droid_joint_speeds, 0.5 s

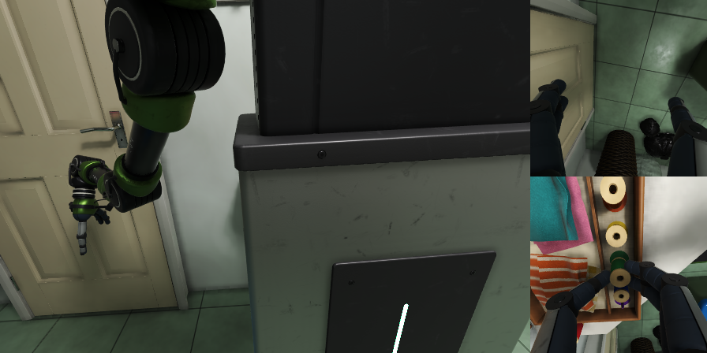R joints -21 19 109 -13 -90 -163, 573 -58 850, 0 0 -100, -100 0 0, 16, tips 0 -17 145, 12 16 147, -12 17 146. L joints 47 36 56 -28 -112 -48, 448 677 703, 11 10 -99, -99 -3 -12, 126, tips 0 75 145, 12 -74 147, -12 -74 147. Torso joints 494. Base. Camera -313 116 1200, 92 -5 -39, -7 -100 -4

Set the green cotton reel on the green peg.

[0.00, -0.03, -0.03, 0.00, 0.06, 0.02, 0.99, 0.000, 0.000, 0.000, 0.000, 0.000, 0.000, 0.000, 0.000, 0.000, 0.00, 0.00, 0.00, 0.00, 0.00, 0.00, 0.00, 0.000, 0.000, 0.000, 0.000, 0.000, 0.000, 0.000, 0.000, 0.000, 0.000, 0.000, 0.000, 0.000]
